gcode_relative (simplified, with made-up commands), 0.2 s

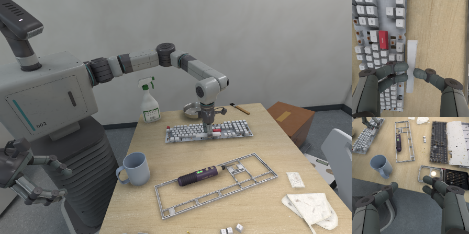R 563 -94 239, 32 55 -77, 86 -51 0, 51, tips 0 -35 145, 12 34 147, -12 34 146. L 588 469 54, -2 4 -100, 71 -70 -4, 8, tips 0 14 129, 12 -12 130, -12 -12 130. Camera 1000 -61 581, -65 55 -53, 69 71 -11

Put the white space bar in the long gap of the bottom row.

T1 G91 G1 X-0.4 Y0.1 Z-0.1 A0.0 B0.0 C0.0 S51.7
T2 G91 G1 X-38.5 Y-17.7 Z-1.1 A0.0 B0.0 C0.0 S4.6
